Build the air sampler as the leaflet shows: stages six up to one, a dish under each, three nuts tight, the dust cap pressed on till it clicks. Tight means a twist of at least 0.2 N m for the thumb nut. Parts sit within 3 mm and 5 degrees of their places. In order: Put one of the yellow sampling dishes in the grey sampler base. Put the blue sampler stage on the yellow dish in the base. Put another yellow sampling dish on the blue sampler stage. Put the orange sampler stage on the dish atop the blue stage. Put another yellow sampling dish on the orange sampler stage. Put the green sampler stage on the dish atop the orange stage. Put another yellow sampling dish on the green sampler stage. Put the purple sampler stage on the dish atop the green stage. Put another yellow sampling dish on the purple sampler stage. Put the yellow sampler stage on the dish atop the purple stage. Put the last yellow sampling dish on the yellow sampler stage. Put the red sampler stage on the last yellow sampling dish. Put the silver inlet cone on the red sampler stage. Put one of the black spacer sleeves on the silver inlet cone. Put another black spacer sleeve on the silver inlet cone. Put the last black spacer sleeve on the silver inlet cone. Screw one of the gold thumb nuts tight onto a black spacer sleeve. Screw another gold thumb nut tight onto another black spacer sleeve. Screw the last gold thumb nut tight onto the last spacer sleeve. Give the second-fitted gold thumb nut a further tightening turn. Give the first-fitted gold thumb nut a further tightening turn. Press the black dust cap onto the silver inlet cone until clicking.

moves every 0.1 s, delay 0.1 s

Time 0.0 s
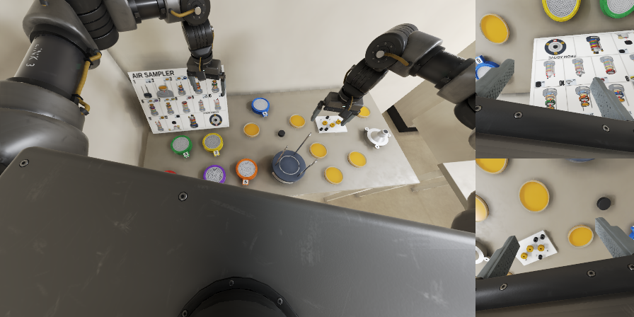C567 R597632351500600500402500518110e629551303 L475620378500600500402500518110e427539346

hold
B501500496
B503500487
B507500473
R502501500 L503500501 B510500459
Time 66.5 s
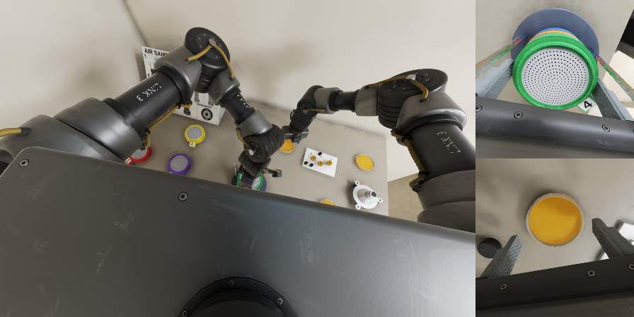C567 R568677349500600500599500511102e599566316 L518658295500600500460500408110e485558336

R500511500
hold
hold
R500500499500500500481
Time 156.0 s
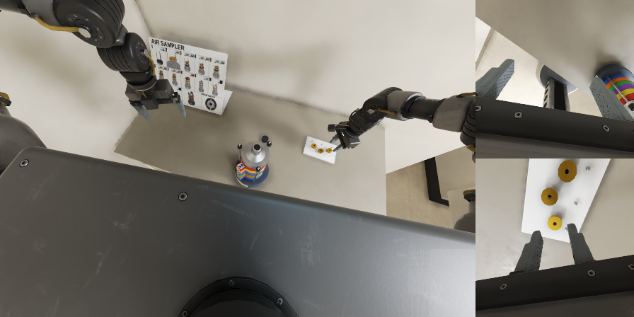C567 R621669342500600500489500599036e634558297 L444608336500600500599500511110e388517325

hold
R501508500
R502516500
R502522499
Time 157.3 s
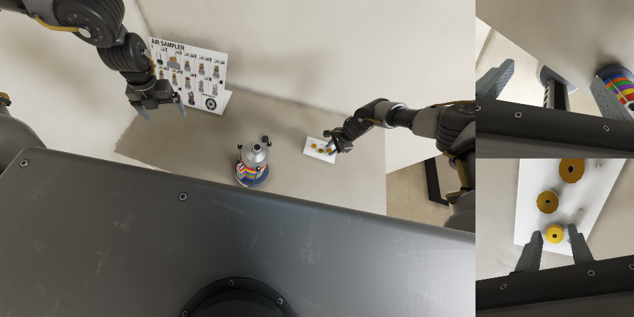C567 R622680342500600499489500599036e630566299 L444608336500600500599500511110e388517325

hold
hold
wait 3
R500498500
R499490500
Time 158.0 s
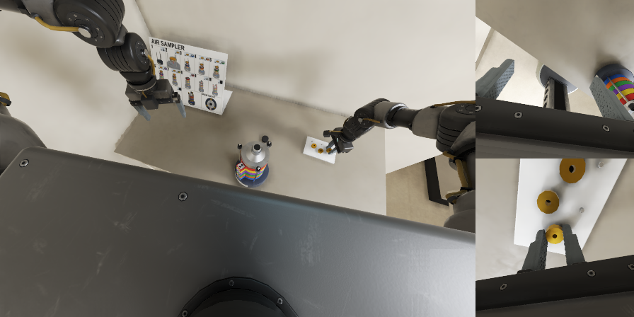C567 R622680342500600499489501599023e630566299 L444608336500600500599500511110e388517325

R495480500500499500500
R484471498500494500500
R471466494500489500500
R461464492500485500500
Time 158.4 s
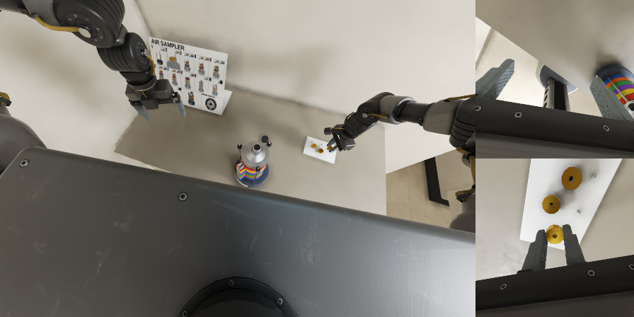C567 R618672341500600500484500599023e632561298 L444608336500600500599500511110e388517325

R457464492500484500500
R455466492499484500500
R454467492499484500500
R453468491499483500500
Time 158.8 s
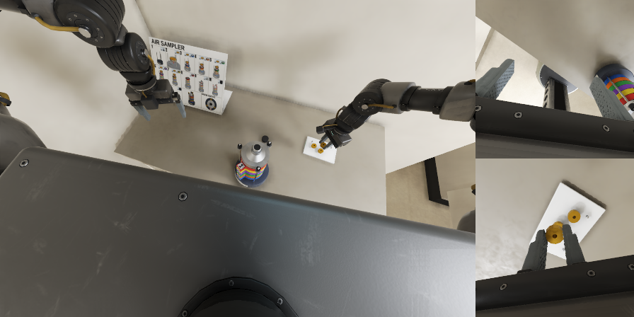C567 R602658338501600500463500593023e632551300 L444608336500600500599500511110e388517325

R453468491500483500500
R453468491500483500500
R452467491499484501500
R452467491499483500500e473476517
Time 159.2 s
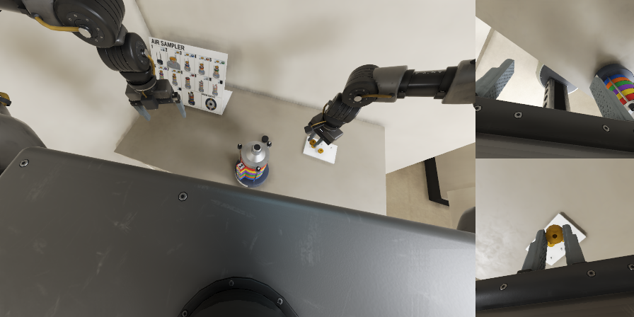C567 R583645334501600501443500582023e626542305 L444608336500600500599500511110e388517325

R453468491499484500500e470475517
R453469491500484500500e468475516
R453469491500484500500
R452469491500483500500
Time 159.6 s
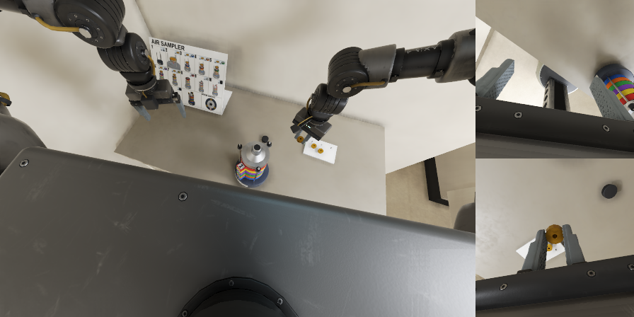C567 R565633330501600500426500567023e615533312 L444608336500600500599500511110e388517325

R452470491499483500500
R453473492499484500500
R456478493499486501500
R461485493500488501500
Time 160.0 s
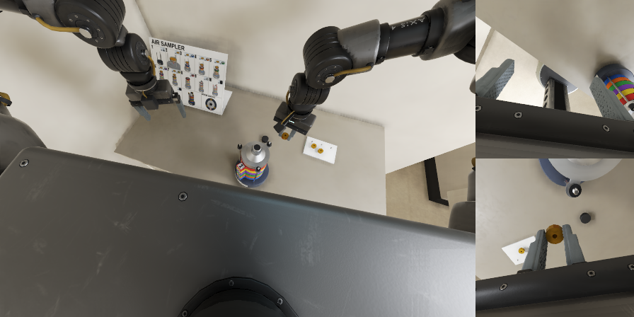C567 R546622327501600500413501549023e600524317 L444608336500600500599500511110e388517325

R469491495500491500500
R482497497
R493499499
R499500500500500501500
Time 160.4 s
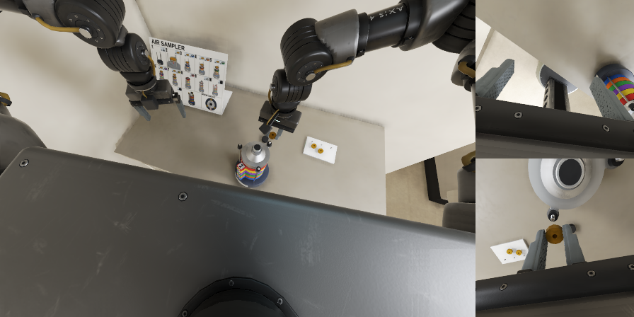C567 R536619325501600500408501540023e589521319 L444608336500600500599500511110e388517325

hold
hold
R500500498
R499501496
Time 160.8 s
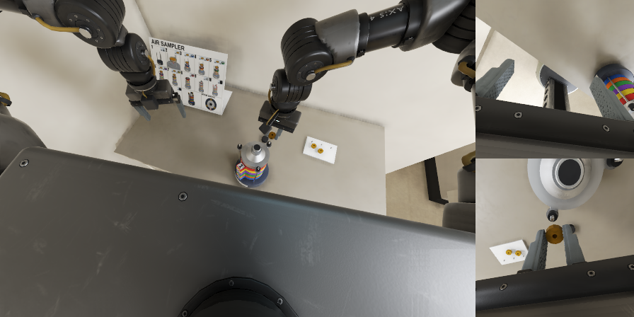C567 R535619325500600500408500540023e589522319 L444608336500600500599500511110e388517325

R498502495
R498503495
R498504495
R499504495
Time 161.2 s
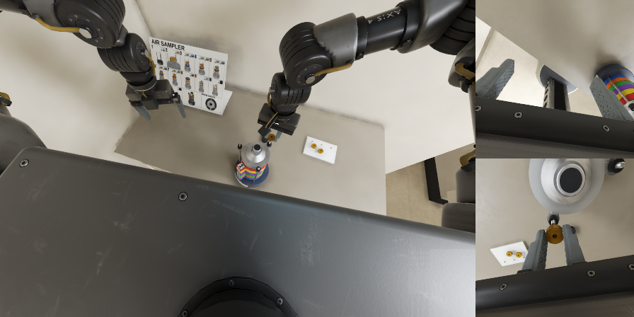C567 R535620323500600500408500540023e589522319 L444608336500600500599500511110e388517325

R499504497
R500505498
R500506499
R500506500
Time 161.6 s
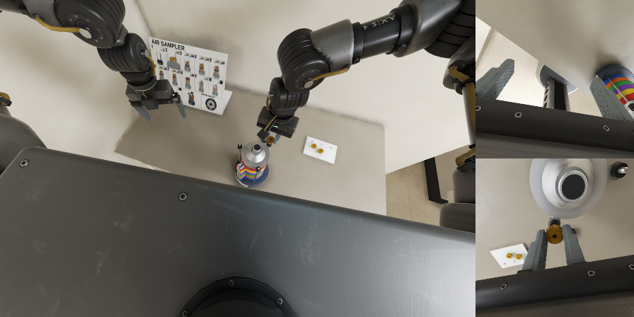C567 R534622322500600500408500540023e588524319 L444608336500600500599500511110e388517325

R500506500
R500506500
R500505500
R500502500
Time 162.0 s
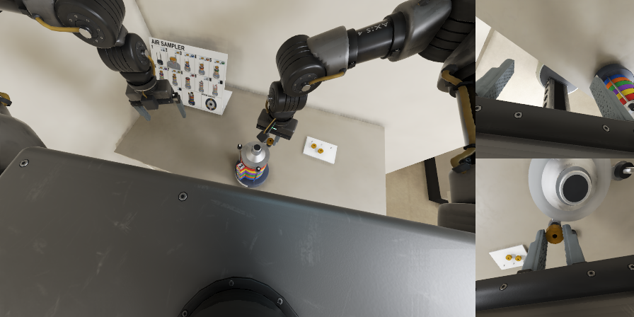C567 R534624322500600500408500540023e588526320 L444608336500600500599500511110e388517325

R500500500
hold
hold
hold
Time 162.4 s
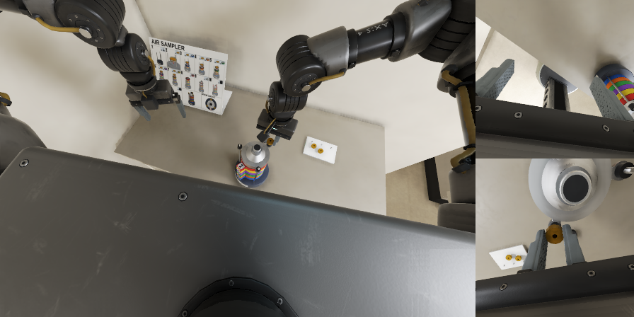C567 R535624322500600500408500540023e588526320 L444608336500600500599500511110e388517325

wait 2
R500500500500522500500
R500500500500544500500
R500500500500557500500
R500500501500558500500
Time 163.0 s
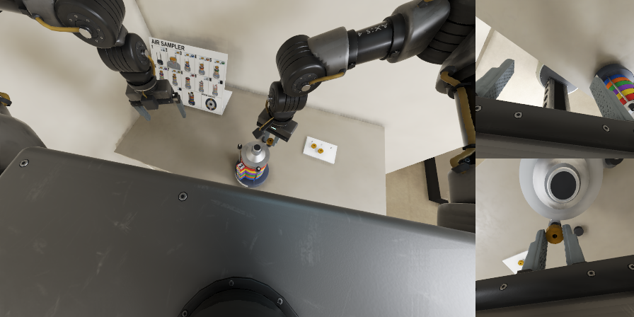C567 R535624322500600500423500564023e589527320 L444608336500600500599500511110e388517325

R500500501500559500500
R500500501500558499500e497497500
R500500501500558499500e496493500
R500500501500559499500
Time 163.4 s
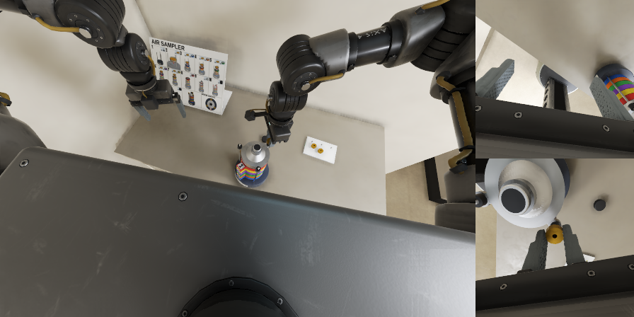C567 R534624322500600499481500598023e590530320 L444608336500600500599500511110e388517325

R500500501501559500500e501503500
R500500501501559500500
R500500501501558500500e499496500
R500500501500558500500e497492499
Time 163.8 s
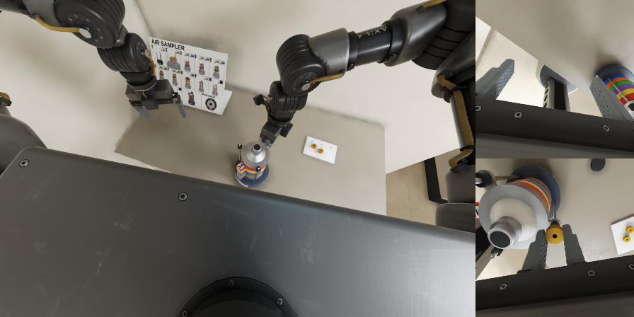C567 R534624322500600500565500576023e590529320 L444608336500600500599500511110e388517325

R500500501500558499500
R500500501500559499500
R500500501500558499500e500505501
R500500500501559500500e498495500
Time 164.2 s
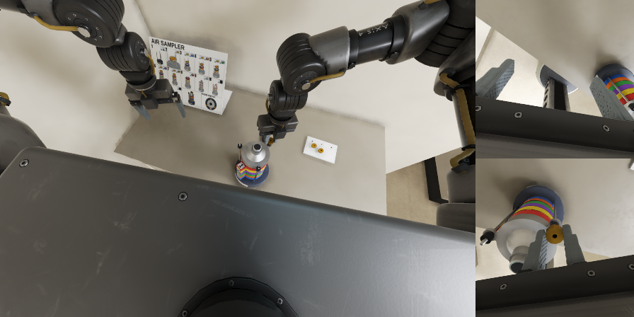C567 R535623322500600499600500508023e589528320 L444607336500600500599500511110e388516325

R500500500501559500500
R500500500500558499500
R500500500500558500500e502505500
R500500500500559500500e500498500
